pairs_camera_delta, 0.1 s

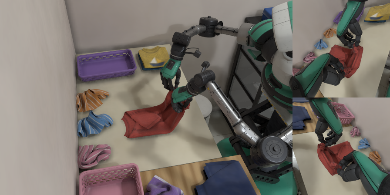R 133 -49 1297, 24 67 70, -71 61 -34, 0, tips 17 43 122, 21 59 125, 4 59 124, -12 54 121, -28 56 110. L 162 35 1212, 21 67 72, 92 13 -38, 0, tips 16 -43 121, 21 -58 124, 4 -56 124, -12 -54 122, -28 -57 110. Base. Camera 1772, 0 -72 -69

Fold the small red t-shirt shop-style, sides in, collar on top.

R: position x=-2 y=-1 z=-2 rotation rx=+0.4 ry=+0.1 rz=-0.1 grip=-1 thumb thumb_x=+0 thumb_y=+12 thumb_z=-5 index index_x=-1 index_y=-11 index_z=-4 middle middle_x=+0 middle_y=-3 middle_z=-1 ring ring_x=+0 ring_y=+0 ring_z=+0 little little_x=+0 little_y=+0 little_z=+0 | L: position x=-2 y=-1 z=-2 rotation rx=+0.1 ry=+0.1 rz=-0.1 thumb thumb_x=+0 thumb_y=-10 thumb_z=-4 index index_x=+0 index_y=+8 index_z=-3 middle middle_x=+0 middle_y=+2 middle_z=-1 ring ring_x=+0 ring_y=+0 ring_z=+0 little little_x=+0 little_y=+0 little_z=+0 | base forward=+0 left=+0 turn_left=+0.0
